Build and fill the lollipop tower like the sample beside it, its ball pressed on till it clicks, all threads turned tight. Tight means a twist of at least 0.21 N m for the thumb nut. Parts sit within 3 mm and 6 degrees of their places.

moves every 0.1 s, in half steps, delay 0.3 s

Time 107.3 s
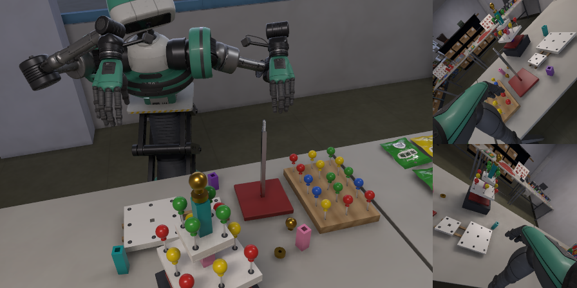C534 R425612461500600501498501400096t515488623i521606624m504606625r487607622l472604602e352599510 L537630502500600499501501600096t515512623i521394624m504394625r487393622l472396602e549639587

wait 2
Ri501500500r500489501l500498501
Ri502500500m501500500r500458494l502476507
Rm502500500r502437467l506446496
Rm502500500r503451448l507440468
Ri501500500l505464455
Rl501490466
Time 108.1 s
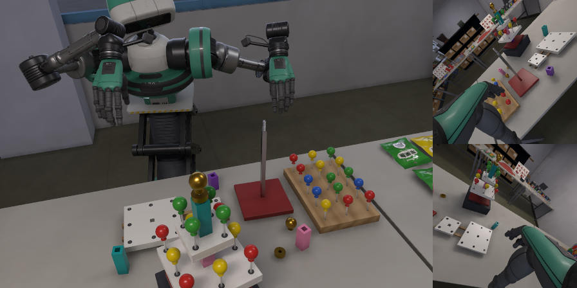C534 R425612461500600501498501400096t515488623i523605624m505606625r487575619l473587608e352599510 L537630502500600499501501600096t515512623i521394624m504394625r487393622l472396602e549639587

Rl500501485
Rr500500498l501500496
Rr500501496l500501497
Rr500501496l500500499 Li501500500r500511501l500502501
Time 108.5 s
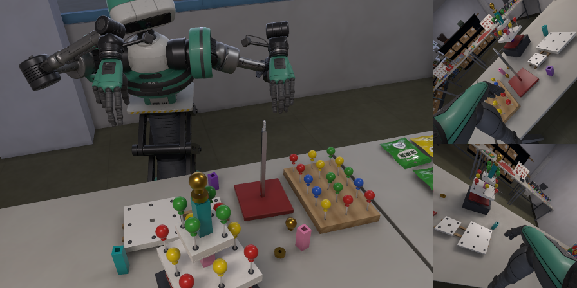C534 R425612461500600501498501400096t515488623i524605624m506606625r490539571l479538564e352599510 L537630502500600499501501600096t515512623i521394624m504394625r487393622l472396602e549639587

Rl500501499 Li502500500m501500500r500542494l502524507
Li502500500m502500500r502563467l506554496
Lr503549448l507560468
Lr502521458l505536455
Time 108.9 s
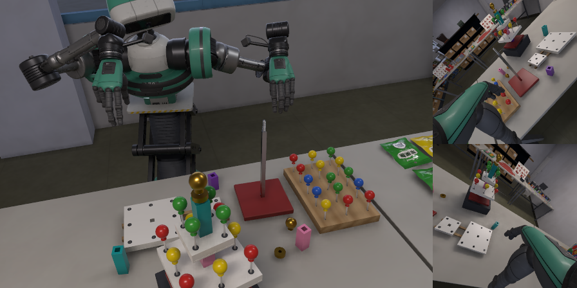C534 R425612461500600501498501400096t515488623i524605624m506606625r490540567l479539560e352599510 L537630502500600499501501600096t515512623i522395624m504394625r487402622l472398604e549639587

Ll501510466
Ll500499485
Ri500498501 Li500502501r500499495
Rt500506501i500491501m500494500 Lt500498500i500503501m500501500r500499496l501499497
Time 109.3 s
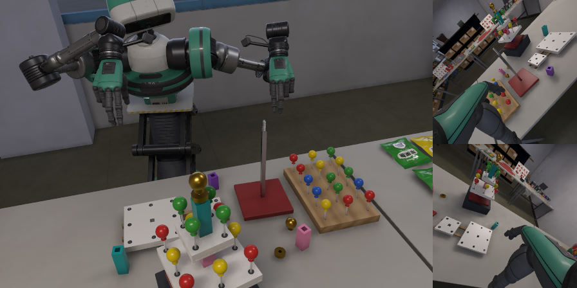C534 R425612461500600501498501400096t515488623i524605624m506606625r490540566l479539560e352599510 L537630502500600499501501600096t515512623i523394624m506394625r490461572l479463569e549639587

R500500500500498500500t500511501i500486501m500488500e495492503 L500500500500498500500t500487503i500508502m500507501r500500497l501500498
Rt500512501i500488500m500488500e495490503 Lt500498501i500501500m500503500r500500499l500500499
Rt500512500i500490500m500488500
Rt500512500i500489500m500488500
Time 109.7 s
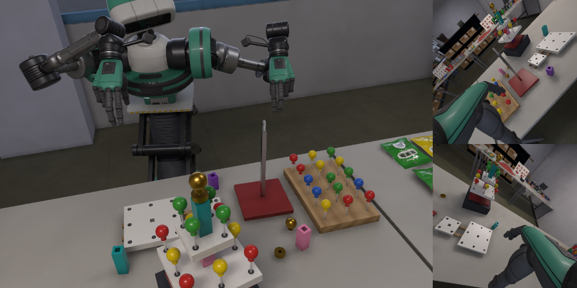C534 R425612461500600501499501400094t515492624i524598626m506602625r490540566l479539560e352599510 L537630502500600499501501600096t515511623i523397625m506395625r490460566l479461560e549639587

Rt500512500i500496500m500488500
Rt500505500i500496500m500495500
R500492503t500504500i500497500m500496500e499488504 L500492503e498500496
R499474504t501514499i499492499m500493499r500500499l500500499e494462513 L500476503e496498486
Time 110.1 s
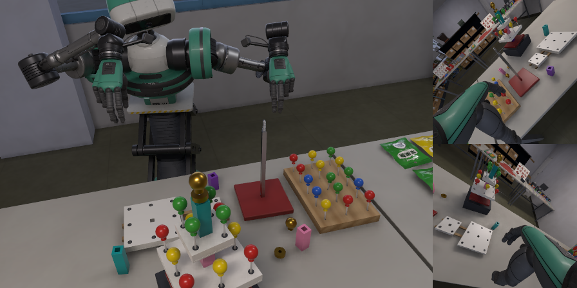C534 R425612461500600501499501400066t515506624i524585626m506588625r490540566l479539560e351598510 L537630502500600499500501600096t515509624i523398625m506397625r490460566l478461559e549639587

R501456506497500500500t500501500i500499500m500499500r499500500l500499500e495438522 L499458504497500500500e492486481
R501448506t500498500m500501500r499500500l500499500e497432523 L499450504e492474481
R500450503r500500501e500434523 L499450502e494466482
R500460497e501442518 L498458499e494468485
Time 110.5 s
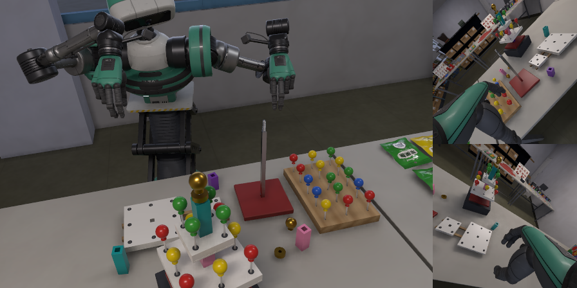C534 R425610461500600501499501400049t515516624i523579625m506579625r490540566l479539560e351594512 L537628502500600499500501600096t515509624i523397625m506397625r490460566l478461559e549639585

R499474494l500501500e500454516 L500472497e490476490
R499492494503500500500e498472509 L501490496503500500500e489492488
R500502497 Le493502489
L498502499
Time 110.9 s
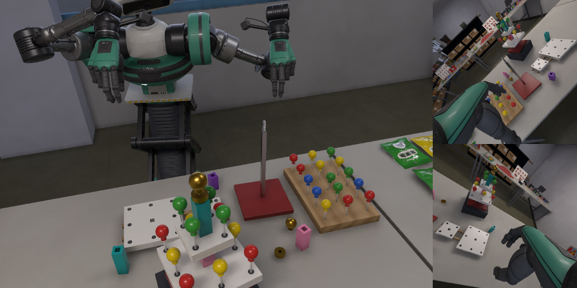C534 R425598462500600499499499400051t515514624i524580626m506580625r490540566l479538560e351580517 L537616503500600498500502600096t515509624i523397625m506397625r490460566l478461559e548633581

hold
Rr500500499 L500496500
hold
B502505508
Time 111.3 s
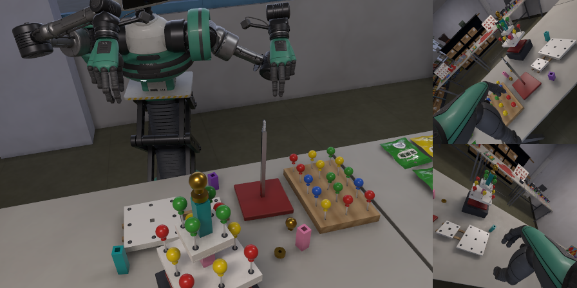C534 R425599461500600501499501400052t515514624i524580626m506580625r490540567l478539560e351577518 L537616502500600500500500600096t515509624i523397625m506397625r490460566l478461559e546632579

R500498500 B506514524
B511525542
B514532554
B515535557
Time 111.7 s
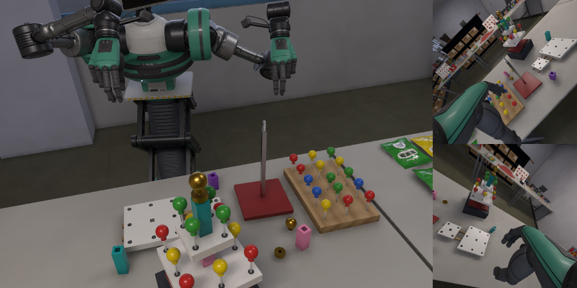C534 R427598461500600500501500400052t515514624i524580626m506580625r490540566l478539560e352576517 L539615504501600499498501600096t515509624i523397625m506397625r490460566l478461559e547632580

B513531551
B509523538
B504511520
hold
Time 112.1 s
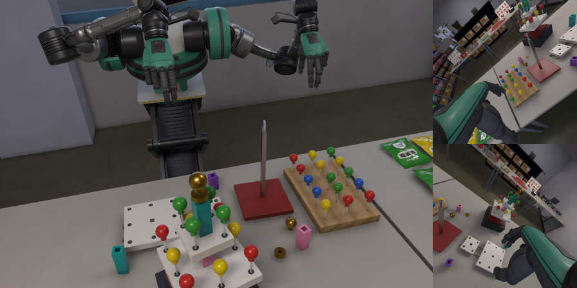C534 R465599456499600501517501401052t515514624i524580626m506580625r490540566l478539560e377576501 L568617517500600500482500598096t515509624i523397625m506397625r490460566l478461559e561632593

hold
hold
hold
hold
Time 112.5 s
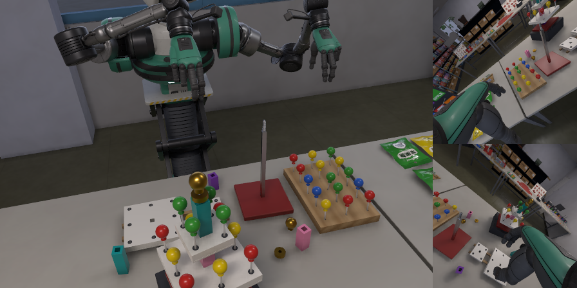C534 R476598458499600500522501402052t515514624i524580626m506580625r490540566l478539560e391576496 L576616523500600499477501597096t515509624i523397625m506397625r490460566l478461559e567632600

hold
hold
hold
hold
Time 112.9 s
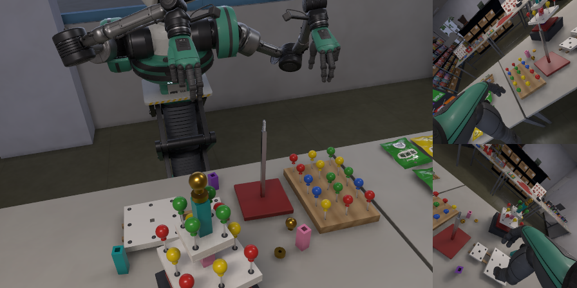C534 R476598457500600501522501402052t515514624i524580626m506580625r490540566l478539560e390576496 L576616523500600499477501597096t515509624i523397625m506397625r490460566l478461559e567632600

R515504510509500489500
R533510523517500478500
R549512534529500467500
R561508546540502456500
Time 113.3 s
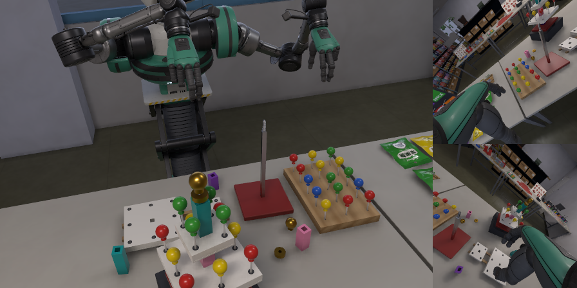C534 R476598458501600501522501402052t515514624i524580626m506580625r490540566l478539560e390576496 L575616523500600499477501597096t515509624i523397625m506397625r490460566l478461559e567632600

R569498555550506447500
R572488560556508445500
R570474560562510445500
R562460557566512445500
